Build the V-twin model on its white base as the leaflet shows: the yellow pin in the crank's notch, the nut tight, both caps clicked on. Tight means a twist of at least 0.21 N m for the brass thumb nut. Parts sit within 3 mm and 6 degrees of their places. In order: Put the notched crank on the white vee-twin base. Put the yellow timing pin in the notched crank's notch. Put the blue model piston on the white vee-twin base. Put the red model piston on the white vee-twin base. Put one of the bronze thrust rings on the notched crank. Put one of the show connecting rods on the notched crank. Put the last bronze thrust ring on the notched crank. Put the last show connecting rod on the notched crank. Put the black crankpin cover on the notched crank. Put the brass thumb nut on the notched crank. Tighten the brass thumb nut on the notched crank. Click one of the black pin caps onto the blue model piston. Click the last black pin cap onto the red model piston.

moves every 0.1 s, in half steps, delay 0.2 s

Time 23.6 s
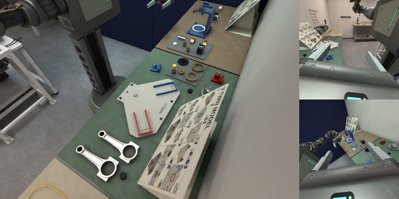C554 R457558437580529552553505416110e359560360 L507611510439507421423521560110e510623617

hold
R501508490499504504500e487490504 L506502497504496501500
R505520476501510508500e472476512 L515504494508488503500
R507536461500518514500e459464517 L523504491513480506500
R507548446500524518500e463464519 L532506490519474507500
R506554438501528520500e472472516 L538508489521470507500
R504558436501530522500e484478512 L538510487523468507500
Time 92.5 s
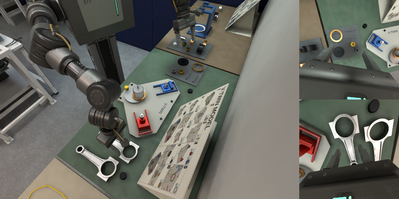C554 R464660312500600500448500415055e421573355 L551626437524591467420499441087e570542503

hold
hold
hold
hold
hold
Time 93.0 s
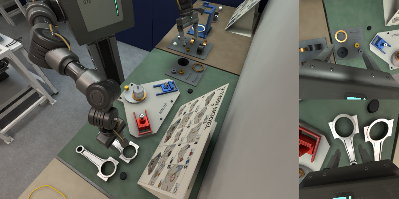C554 R464660312500600500448500415055e421573355 L554625440525591468422500438087e571543507

hold
hold
R500516502
R500532502
R498544502e502538498
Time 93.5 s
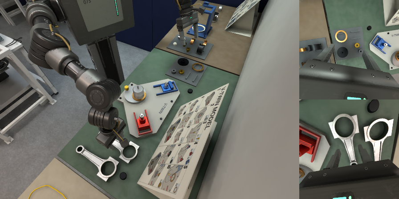C554 R464660312500600500448500415055e421573355 L554625440526591468422500438087e571543507

R500544500
R498538500498500500500
R500526500
R500512500
hold
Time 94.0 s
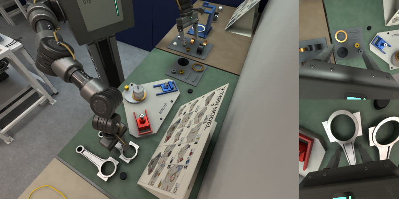C554 R464670312500600500448500415055e422580355 L554625440526591468422500438087e571542507

hold
R500500500500500500460
R498500500500500500460
R498500500500500500460
R500498500500500500460
R500498500500500500464
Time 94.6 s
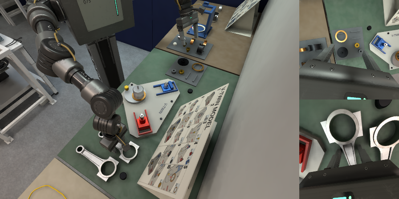C554 R464671312500600499448499415037e422581355 L554625440526591468422500438087e571542507

hold
hold
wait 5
R500472500
R502444502500502500500
R507418509500508498500
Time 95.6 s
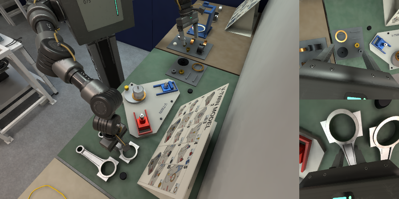C554 R464671312500600499448499415032e422581355 L554625440526591468422500438087e571542507

R510408519500516498500
R514412530500526500500
R517428539500532500500
R521448541500536500500e491458505
R521462543500538500500e493464505
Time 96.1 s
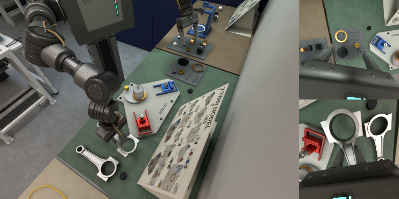C554 R466651317500600500436500423032e418567355 L554625440526591468422500438087e571542507

R520474545500538500500e499470506
R523478543500536498500e499480504
R523484543500536498500e503480506
R521488543500538500500e505480509
R521490543500536500500e507480509
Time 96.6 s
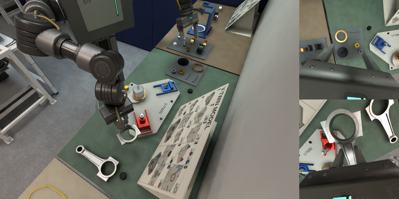C554 R471644327500600500415500447032e418561356 L554625440526591468422500438087e571542507

R521490543500538500500e505488507
R521490543500538500500e507492507
R521490543500536500500e509490509
R523490543500536500500e513486512
R521490543500538500500e513490510
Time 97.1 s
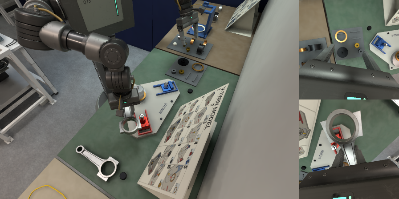C554 R476643338500600500402500479032e420557358 L554625440526591468422500438087e571543507

R521490543500538500500e511486511
R521490543500536500500e514484514
R521490543500536500500e515490512
R521490543500538500500e513492512
R521490543498536500500e516486516
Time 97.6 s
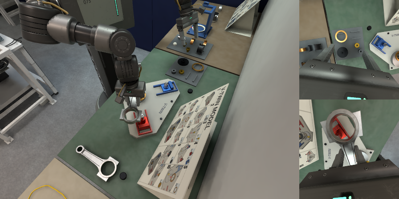C554 R482641350500600500401500517032e424554361 L554625440526591468422500438087e571542507

R521490543498536500500e518488517
R521490543500538500500e519498513
R521492543500538500500e522494517
R521492543500536500500e520488519
R521490543500536500500e520492519
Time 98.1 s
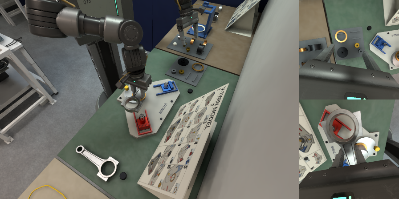C554 R487640361500600500412500547032e428553364 L554625440526591468422500438087e571542507

R521490543500538500500e520492519
R521490543500538500500e521486523
R521490543500536500500e521488523
R521490543500536500500e521494521
R521494543500536500500e521496521
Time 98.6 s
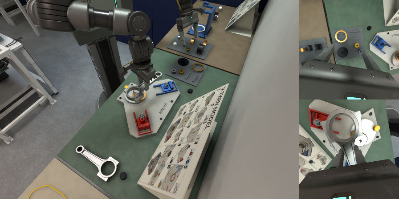C554 R493638372500600500433500575032e434551369 L554625440526591468422500438087e571542507

R519498541500534500500e519494521
R514512532500526500500e518504515
R508524519500518500500e515516506
R503520508e508514501
Re504504503
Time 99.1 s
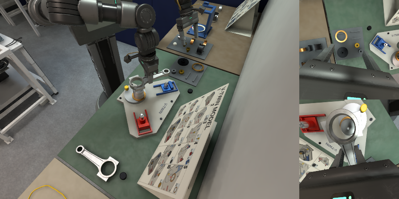C554 R498640383500600500461500592032e440552374 L554625440526591468422500438087e571542507

hold
hold
hold
hold
hold
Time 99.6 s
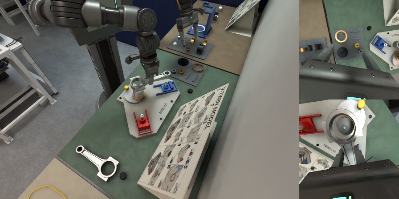C554 R499642383500600500463500593032e440553374 L554625440526591468422500438087e571543507

R498496500500502500500
hold
hold
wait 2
R498510502499500504500
R497522504499500506500
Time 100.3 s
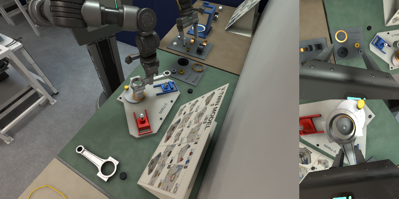C554 R498642383500600500463500593032e440553374 L554625440526591468422500438087e571543507

R499530504
R500532502
R498526500
R498522500
R498526500
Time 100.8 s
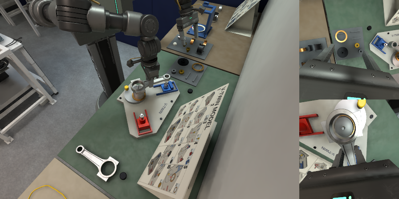C554 R499648384498600500463499593032e442557375 L554625440525591468422500438087e571543507

R498534502
R500538502
R500536500
R498530500
R498518500e502506500
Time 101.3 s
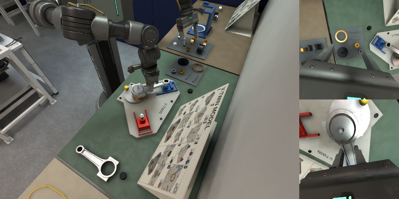C554 R498659384498600500463499593032e444565374 L554625440526591468422500438087e571543507

R498506502
hold
hold
hold
hold
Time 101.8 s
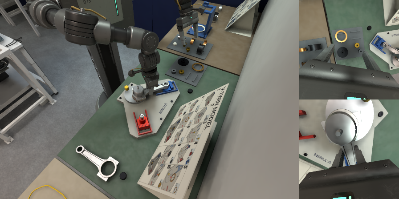C554 R498662384498600500463499593032e444566374 L554625440526591468422500438087e571542507

hold
hold
R500504500500500500514
R500504500500500500512
hold
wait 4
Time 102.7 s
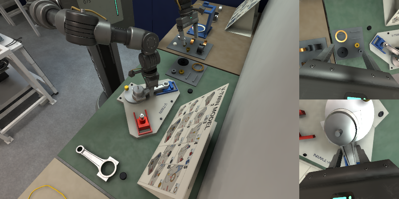C554 R498663384498600500463499593044e445567374 L554625440526591468422500438087e571543507

hold
hold
R498472500 L510516497500494500503
R496444499500498500500 L521536495502488502500
R489422494498492500500 L533558492503482504500
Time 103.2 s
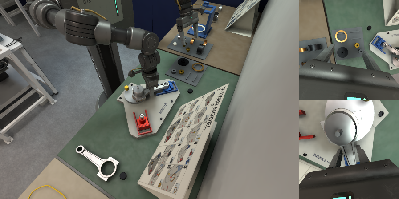C554 R498661384498600500463499593044e444565374 L555627440526591468423500437087e571543506

R473416488496486501500 L542572489503478504500
R456424482494476503500 L546580488503474504500
R441440476491468505500e453434488 L546580488503474504500e510544469
R433460473491464505500e449444485 L544578488503476504500
R429474470491462505500 L542572487504476503500e511554475
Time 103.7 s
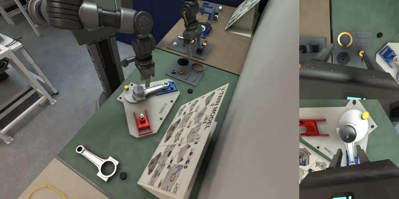C554 R491643381498600495451503587044e438553372 L564643437527593476435500424090e575553501

R429482470491462505500 L536560491504480503500e511556481
R431486471491462505500 L525544493502486502500
R431488471489462505500 L512522498
R431486473489462505500
R431484473491462505500
